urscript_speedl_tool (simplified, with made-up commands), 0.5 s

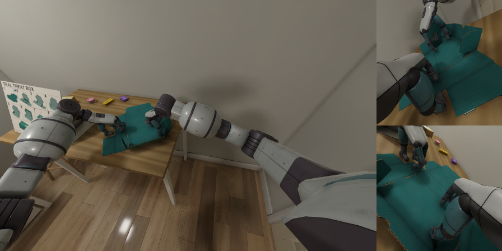R -204 565 523, -3 100 -3, -67 0 74, 47, tips 21 13 153, 21 105 154, 8 54 93. L -438 584 512, 12 99 6, -92 14 -38, 19, tips 24 -31 133, 25 -86 135, 8 -54 93. Base. Head -24 46. Camera 586, 0 72 70, 100 0 0

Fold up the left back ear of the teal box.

right: speedl(in_tool([0.000, 0.000, 0.000, 0.00, 0.00, 0.00]), a=5)
right: rq_move(153)
right: set_thumb([0.000, 0.002, 0.000])
right: set_index([0.003, -0.004, 0.000])
right: set_middle([0.000, 0.000, 0.000])
left: speedl(in_tool([0.000, -0.019, 0.003, 0.01, 0.00, 0.00]), a=5)
left: rq_move(212)
left: set_thumb([0.000, 0.002, 0.000])
left: set_index([0.000, 0.000, 0.000])
left: set_middle([0.000, 0.000, 0.000])
set_base([0.000, 0.000, 0.000])
set_head([0.00, 0.00])
